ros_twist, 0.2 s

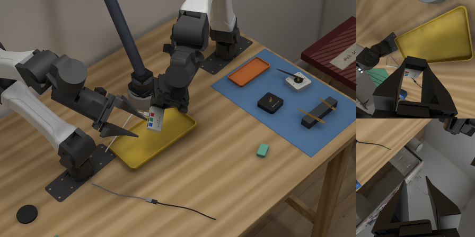R 223 -208 218, 80 38 -46, -3 79 61, 40. L 132 -63 119, -25 -45 -85, 62 60 -50, 35. Camera 854 -662 1071, -50 46 -74, 73 68 -7

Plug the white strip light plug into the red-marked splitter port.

right_twist: {linear: {x: 0.032, y: -0.042, z: 0.001}, angular: {x: -0.11, y: -0.08, z: 0.23}}
right_gripper: {position: 0.039}
left_twist: {linear: {x: -0.023, y: 0.011, z: -0.088}, angular: {x: -0.16, y: -0.90, z: -0.83}}
left_gripper: {position: 0.031}
